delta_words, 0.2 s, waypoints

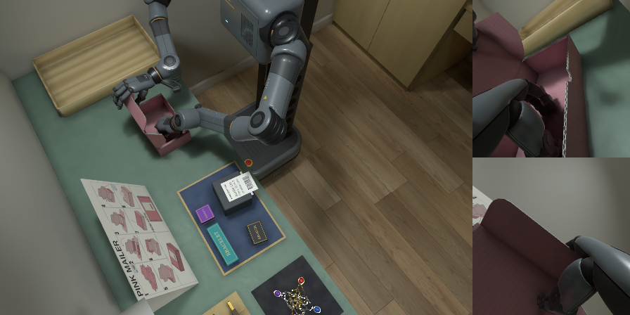R -413 1090 759, -59 68 -43, -56 -73 -39, 40, tips 17 19 123, 26 77 124, 6 75 124, -15 74 121. L -274 1264 742, -1 100 -1, 91 0 -42, 54, tips 17 -12 123, 27 -83 125, 6 -82 125, -13 -40 67. Base. Camera 2063, -1 90 45, 100 1 0

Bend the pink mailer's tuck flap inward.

R left 3 down 12 tipaway 0 close 1t500499501i500498500m500501500r500502500 L down 11 tipaway 1 close 15t501493500i500501500m500500500r500500500 B500500500
